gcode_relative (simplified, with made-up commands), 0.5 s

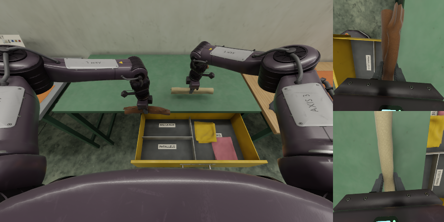R 658 -163 956, 16 0 -99, -99 1 -16, 28. L 504 119 947, 0 0 -100, 100 -3 0, 27. Base. Head 0 56. Camera 131 0 1495, 55 0 -83, 0 -100 0

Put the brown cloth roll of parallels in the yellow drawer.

T1 G91 G1 X0.0 Y0.0 Z0.0 A0.0 B0.0 C0.0 S18.1
T2 G91 G1 X-47.1 Y-44.6 Z-1.4 A0.2 B0.0 C0.5 S17.6
